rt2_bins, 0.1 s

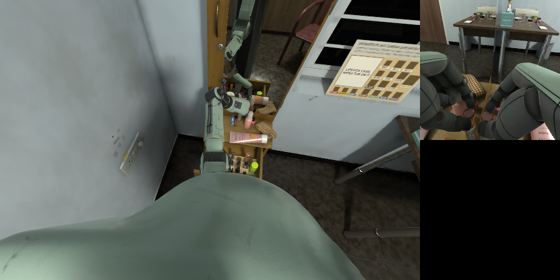R 785 1 257, 53 -6 -85, -8 -100 2, 9, tips 19 36 149, 21 77 150, 8 52 89, -13 49 79. Base. Camera 94 17 1005, 50 13 -86, 25 -97 0

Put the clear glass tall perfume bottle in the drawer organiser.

0 128 128 128 128 128 128 255 128 129 128 128 128 128 128 128 128 128 128 128 128 128 128
